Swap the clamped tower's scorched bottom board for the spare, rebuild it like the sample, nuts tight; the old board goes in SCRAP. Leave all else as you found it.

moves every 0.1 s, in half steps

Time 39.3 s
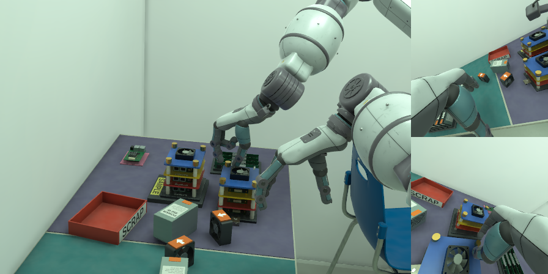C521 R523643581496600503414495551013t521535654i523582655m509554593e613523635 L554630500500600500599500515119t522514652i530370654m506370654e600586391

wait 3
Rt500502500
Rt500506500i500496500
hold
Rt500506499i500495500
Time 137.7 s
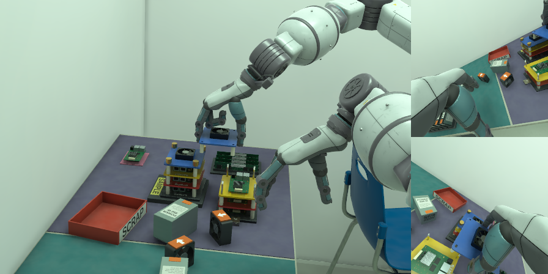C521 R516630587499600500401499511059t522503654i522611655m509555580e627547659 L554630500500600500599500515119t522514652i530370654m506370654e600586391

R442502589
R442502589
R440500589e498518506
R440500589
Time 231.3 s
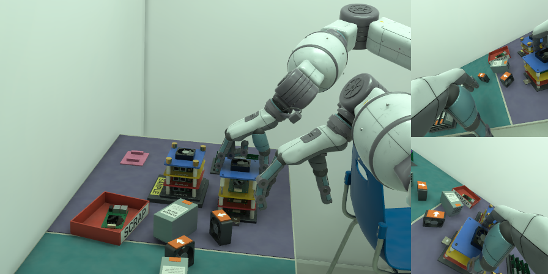C521 R531644566498600502401498511060t523506653i522615656m509556578e619563659 L554630500500600500599500515119t522514652i530370654m506370654e600586391

R499530502
R500522500
R500514500
R500508500
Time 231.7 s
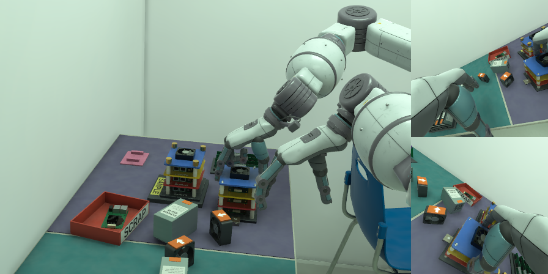C521 R530649566498600502401498511060t523506653i522615656m509556578e618564658 L554630500500600500599500515119t522514652i530370654m506370654e600586391

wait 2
R500500500t500514500i500487501
Rt499500500i500499500
R500498500t500499500i500500501
Ri500500501
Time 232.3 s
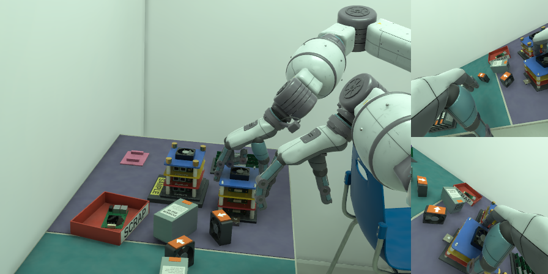C521 R530649566498600502401497511064t523503653i522619656m509556578e618564658 L554630500500600500599500515119t522514652i530370654m506370654e600586391

Rt501500500i500499500
R500498500i500499500
R500488500t500496500i500503499m500500501
R500476500t499488500i500510498m500499506
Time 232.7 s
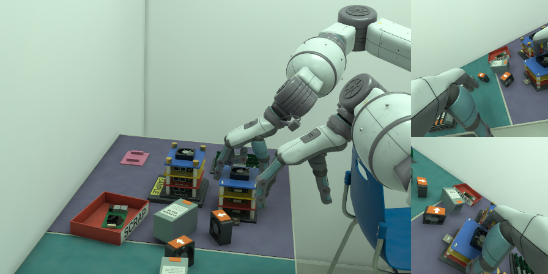C521 R530648566498600502401497511066t523502653i522619655m509556578e618564658 L554630500500600500599500515119t522514652i530370654m506370654e600586391

R500464500t499483498i501511497m500498509e506496502
R500458500t499488498i500507498m500498509
R500458500t499495499m500500507
R500464500m500500505
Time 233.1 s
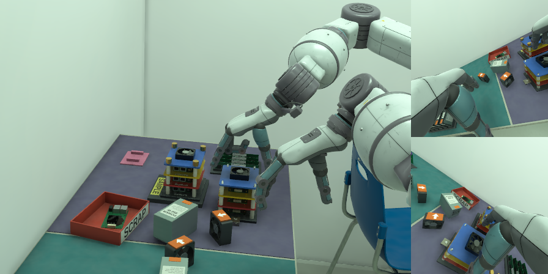C521 R531639566497600501401497511086t521485652i522630653m509554590e620562659 L554630500500600500599500515119t522514652i530370654m506370654e600586391

R500480500m500500504
hold
R500500500
hold
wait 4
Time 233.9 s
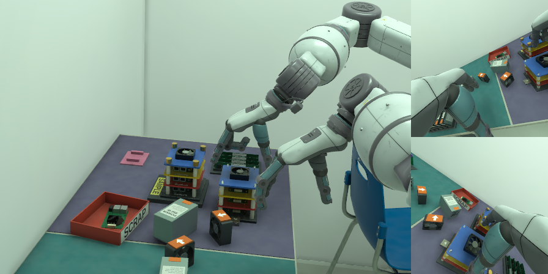C521 R531637566498600502401497511086t521486652i522629653m509554593e621561659 L554630500500600500599500515119t522514652i530370654m506370654e600586391

hold
R500494500t500504501i500491502
R500486500t500508502i500488502
R500478500t500511501i500486501
R500478500t500512501i500489500
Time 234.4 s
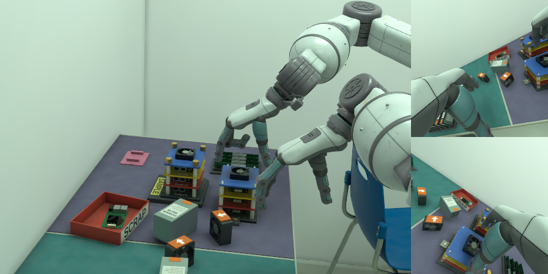C521 R531635566498600502401497511073t521492653i522617655m509554593e621560659 L554630500500600500599500515119t522514652i530370654m506370654e600586391

R501480504t500509500i500490500
R501486511i500490500
R503492520t500502498i500489500
R504496528t500505499i500489500
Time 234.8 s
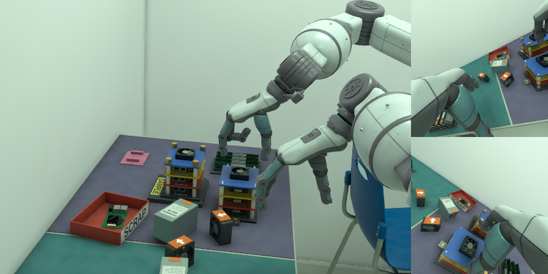C521 R531632568498600502401497511057t522502654i522605655m509554593e623560661 L554630500500600500599500515119t522514652i530370654m506370654e600586391

R508500538t500509500i500489500
R508504544t500510500i501489500
R510508549499500502500t500511500i501489500
R511512555t500511500i501489500
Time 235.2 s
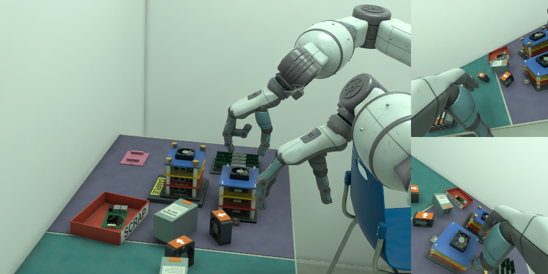C521 R532632578497600501401497511038t522513653i522589655m509554593e631564666 L554630500500600500599500515119t522514652i530370654m506370654e600586390

R511516560499500502500t500511500i500495500e553538531
R511518560499500502500t500511500i500495500e554540529
R511522555499500502500t500511500e551540526
R509524553t500511500i500498500
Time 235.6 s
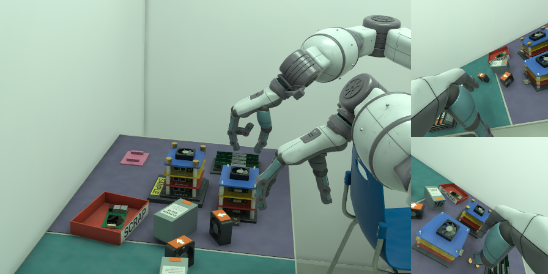C521 R535636590495600501401495511021t521527653i523582655m509554593e643572672 L554630500500600500599500515119t522514652i530370654m506370654e600586391

R509532547t500504499i501494499m500500499
R508536538499500502500t501518495i503479494m500500497
R506540529t500501500i500501500m500501500
R503542518t500501500i500502500m500500501
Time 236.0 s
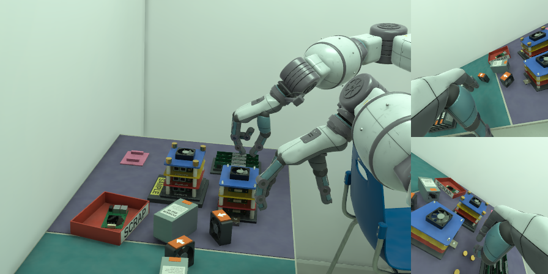C521 R536642598495600501401495511002t522539651i525569652m509554591e650577675 L554630500500600500599500515119t522514652i530370654m506370654e600586391

R502544509t499494502i498512503
R501546502
R500544500
R500540500
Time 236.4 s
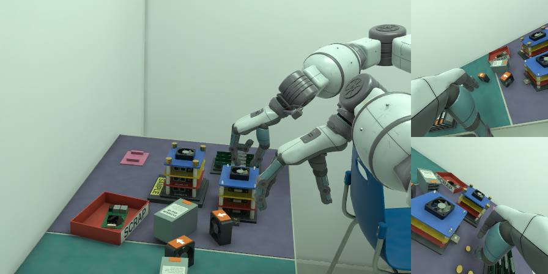C521 R536653599495600501401495511012t521535653i523580655m509554593e650578675 L554630500500600500599500515119t522514652i530370654m506370654e600586391

R499534502
R500530500
R500524500
R500520500
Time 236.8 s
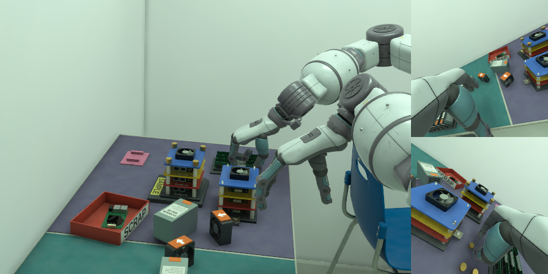C521 R536659600495600501401495511013t521534653i523581655m509554593e648579674 L554630500500600500599500515119t522514652i530370654m506370654e600586391

R500514500
R501510498
hold
R500502500
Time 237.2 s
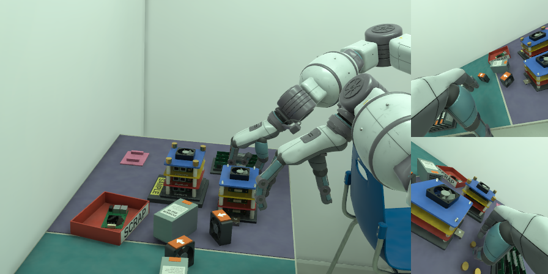C521 R536662600495600501401495511013t521534653i523581655m509554593e647579674 L554630500500600500599500515119t522514652i530370654m506370654e600586391

hold
hold
hold
R497512495
R496524493
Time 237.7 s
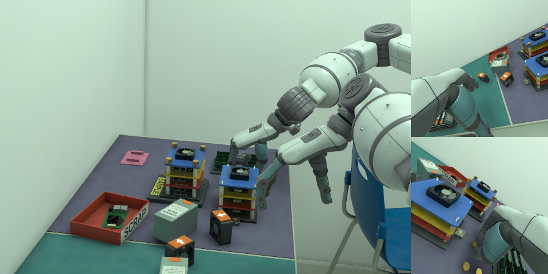C521 R536664599495600500401495511013t521534653i523581655m509554593e647578674 L554630500500600500599500515119t522514652i530370654m506370654e600586391

R495526494
R499520498
R500510500
hold
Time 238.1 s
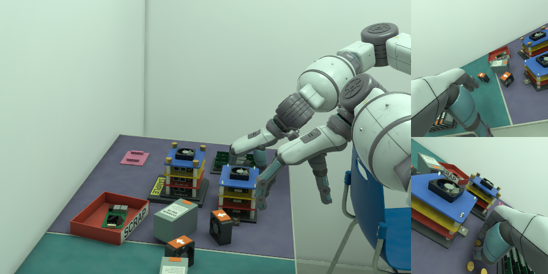C521 R536667598495600501401495511013t521534653i523581655m509554593e644578673 L554630500500600500599500515119t522514652i530370654m506370654e600586391

R500500500
hold
Rt500501500i500499500
Rt500504500i500495500
hold
Rt500504500i501495500
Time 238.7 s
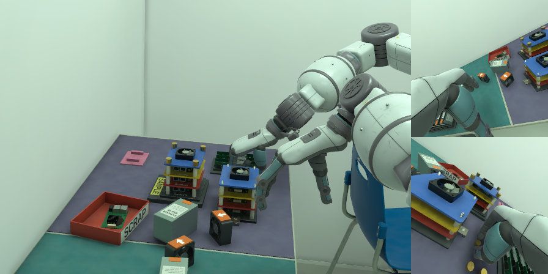C521 R536667598495600501401495511008t521537653i523577655m509554593e644578673 L554630500500600500599500515119t522514652i530370654m506370654e600586391

Rt500503500i501495500
Rt500503500i501495500
Rt500503500i500495500
Rt500501500i500498499
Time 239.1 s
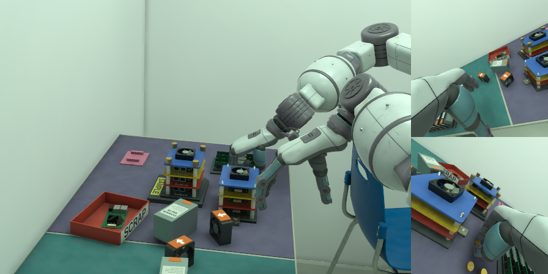C521 R536667598495600501401495511004t521539653i524573655m509554593e644578673 L554630500500600500599500515119t522514652i530370654m506370654e600586391

Rt501504499i501495498m500500498
Rt501506498i501494498m500499496
R500498500
R500488500t500507498i501494498m500500496
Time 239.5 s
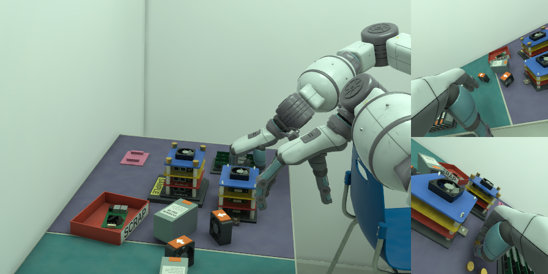C521 R536667598495600501401495511002t522540653i524572655m509554589e644578673 L554630500500600500599500515119t522514652i530370654m506370654e600586391

R500472500m500500496
R498450499m500500496
R500432500m500500496
R500416500
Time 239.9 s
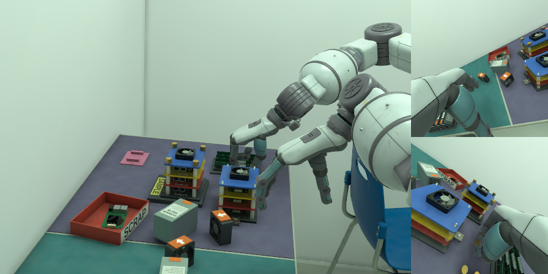C521 R535657599494600500401494511002t521540653i524572655m509554584e647577674 L554630500500600500599500515119t522514652i530370654m506370654e600586391

R501410496t501506499m500500496
R502416486
R506430473e490490497
R510452453m500501498
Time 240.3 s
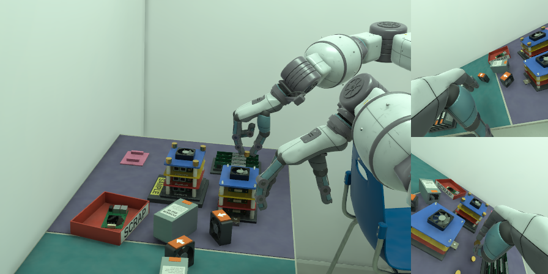C521 R536640596494600501401494511002t521540653i524572655m509554581e649576674 L554630500500600500599500515119t522514652i530370654m506370654e600586391

R513474435
R512490433
R514502439
R511512455
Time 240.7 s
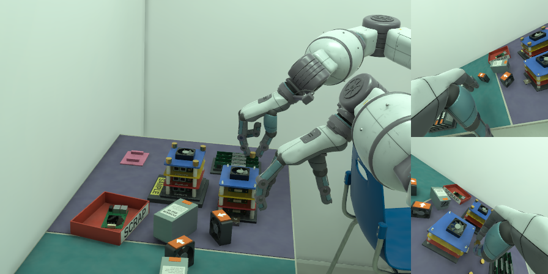C521 R539637582494600501401494511003t521540653i524572655m509555579e640570671 L554630499500600500599500515119t522514652i530370654m506370654e600586391

R508516473
R503516489
R501510496
hold
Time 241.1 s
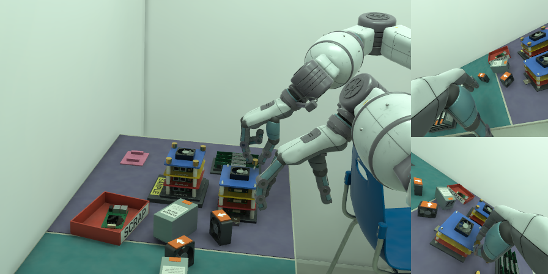C521 R540640579495600501401495511003t521540653i524572655m509555579e637569669 L554630500500600500599500515119t522514652i530370654m506370654e600586391

R500500500
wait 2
R499502502
hold
R500504500
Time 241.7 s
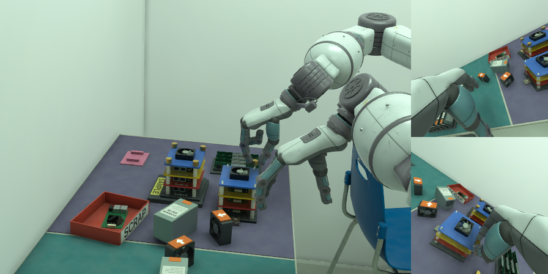C521 R540640579495600501401495511003t521540653i524572655m509555579e637569670 L554630500500600500599500515119t522514652i530370654m506370654e600586391

R498506499
R498508499
R500508500
R500506500
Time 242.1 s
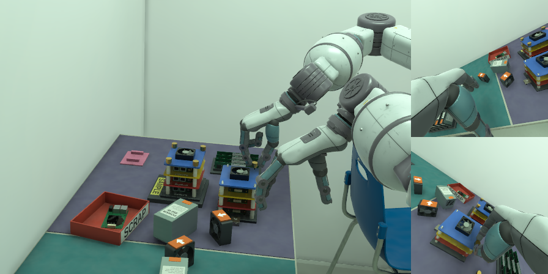C521 R540642579495600501401495511003t521540653i524572655m509555579e637569669 L554630500500600500599500515119t522514652i530370654m506370654e600586391

R500504500
hold
hold
hold
Rt502507498m500501499
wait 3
Rt501503499i500497499
Rt499500500i500499500
R499498498t500499500i500501500
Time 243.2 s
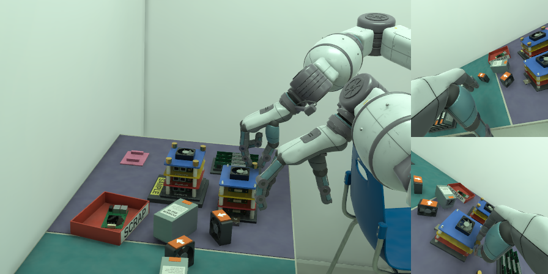C521 R540642579495600501401495511004t521539653i524572655m509556578e637569669 L554630500500600500599500515119t522514652i530370654m506370654e600586391

R500496500
R501498511t501499500i500501500
R500502521i500502500
R493504523t500499500
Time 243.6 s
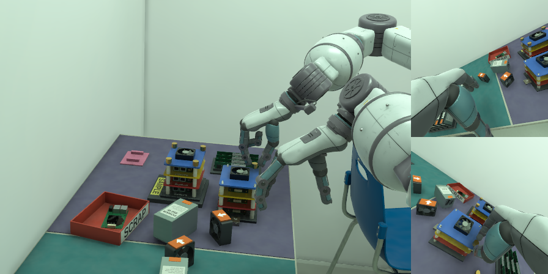C521 R540642580495600501401495511006t521538653i524573655m509556578e639570670 L554630499500600500599500515119t522514652i530370654m506370654e600586391

R489502516i499503500m500499506
R490500493t500501500i499503500m500499505e487498494
R493500469t500501500m500499509e470492487
R486500456m500500505
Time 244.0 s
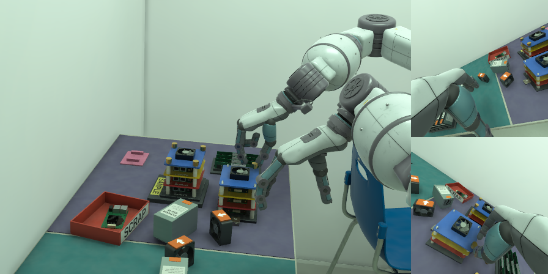C521 R538642580495600501401495511010t517536653i523577655m509554584e637570669 L554630500500600500599500515119t522514652i530370654m506370654e600586391

R484500456t504503500m500501505
R515502469t506508499m500500503
R551502490t504509499
R543500517t501502500m500500502
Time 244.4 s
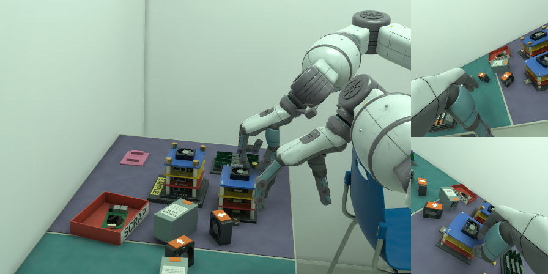C521 R542642574495600501401495511007t522539653i523578655m509554590e633568668 L553630499501600500599499515119t522514652i530370654m506370654e600586390

R515498534t499500500m500500502
R505500539
R511504541t499499500
R491504531i500492499
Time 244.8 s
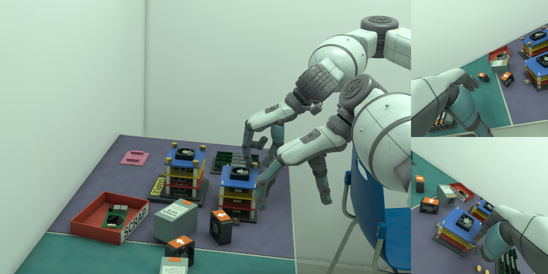C521 R544642581494600501401494511009t522539653i523583656m509554592e642572672 L553630499500600500599500515119t522514652i530370654m506370654e600586390

R462502516i501492499
R462500489i500498500
R479502467i500501500m500500501
R483500457e452484473
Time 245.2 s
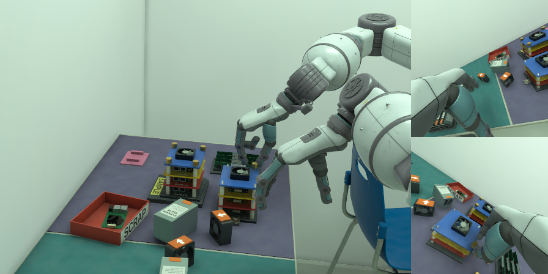C521 R539642581495600500401495511007t520537653i524576655m509554592e636569669 L554630500500600500599500515119t522514652i530370654m506370654e600586391

R483498457
R517498472t506509499
R551498490t504509498
R544500515t501502500
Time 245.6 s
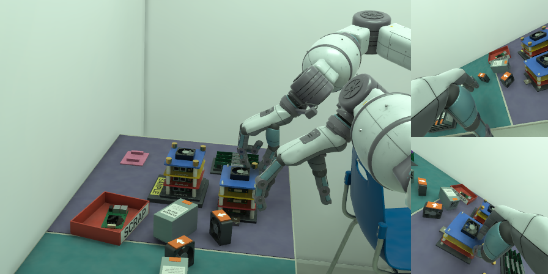C521 R542642574495600501401495511006t522539653i524577655m509554593e634568668 L553630499500600500599500515119t522514652i530370654m506370654e600586390

R513500533t499499500
R505502539
R511504541
R490504533i500492498
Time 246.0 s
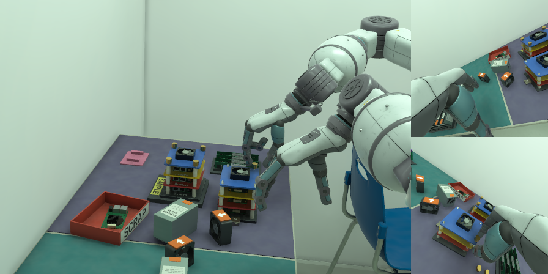C521 R544642581494600501401494511010t522539653i523583656m509554593e642572672 L553630499500600500599500515119t522514652i530370654m506370654e600586390

R462500516i501492498
R462500487i500498499
R479500467i500501500
R483500457i500502501e453484476
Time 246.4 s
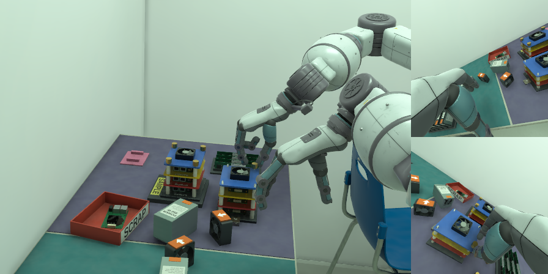C521 R538642580495600501401495511010t517535653i524576654m509554593e637569669 L554630500500600500599500515119t522514652i530370654m506370654e600586391

R483500457
R515500471t507509499
R551500490t504509499
R544500515t501503500
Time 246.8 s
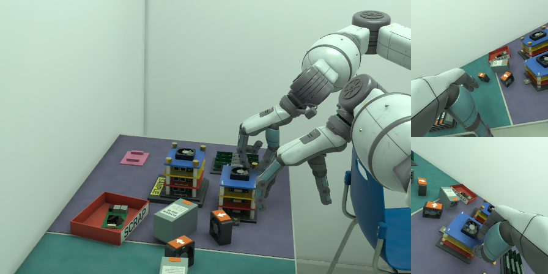C521 R542642574495600501401495511007t523539653i524578655m509554593e633568668 L553630499501600500599499515119t522514652i530370654m506370654e600586390

R515498534t499499500
R505500539
R515504540i499496499
R517504526i499492498
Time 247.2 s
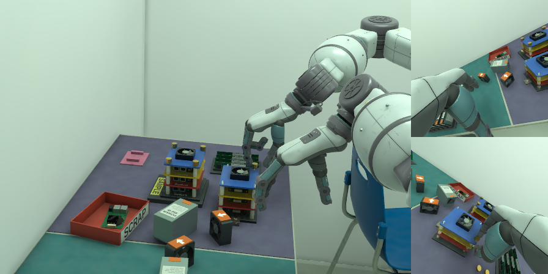C521 R544642581494600501401494511010t522538653i523584656m509554593e642572672 L553630499500600500599500515119t522514652i530370654m506370654e600586390

Ri500491498
Ri500494499
Ri500497499
hold
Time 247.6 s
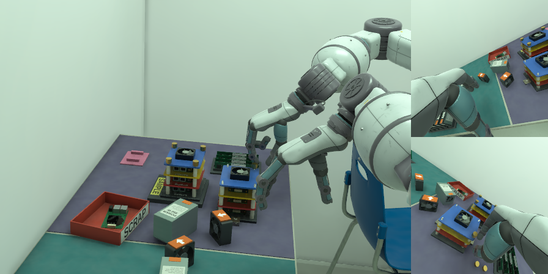C521 R546642582495600501401495511006t522538653i524576655m509554593e644573673 L554630500500600500599500515119t522514652i530370654m506370654e600586391

R500500500
R487500502i499500500
R459500504
R453502496i499501500
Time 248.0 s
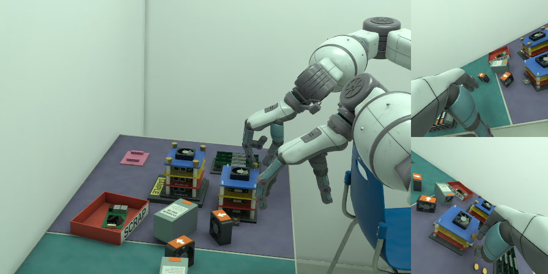C521 R542642583495600501401495511006t522538653i524575654m509554593e641572672 L554629500500600500599500515119t522514652i530370654m506370654e600586391

R471502477i500502501
R484500464
R482498457e453482476
R499498462t505507499i500501500e468492482
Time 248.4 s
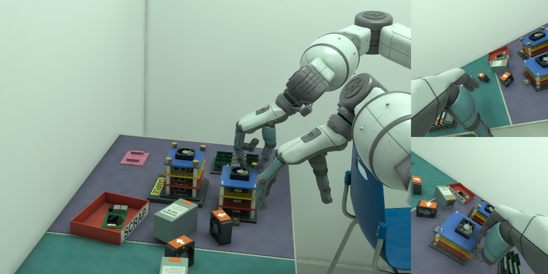C521 R537642577495600501401495511015t518530654i524577655m509554593e633568667 L554629500500600500599500515119t522514652i530370654m506370654e600586391

R538500478t505510499
R549500502t502505500
R527498527t500501500
R508498538t499499500
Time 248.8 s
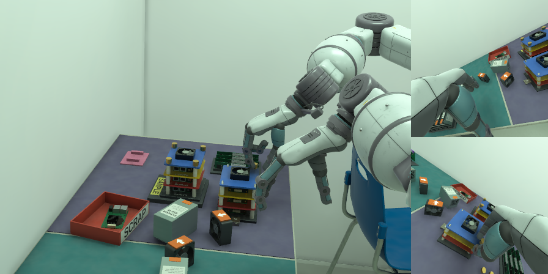C521 R544642576494600500401494511007t523540653i524579655m509554593e636570669 L554630500500600500599500515119t522514652i530370654m506370654e600586390

R511502541
R504506537i499493499
R472504523i500491498
R458500502
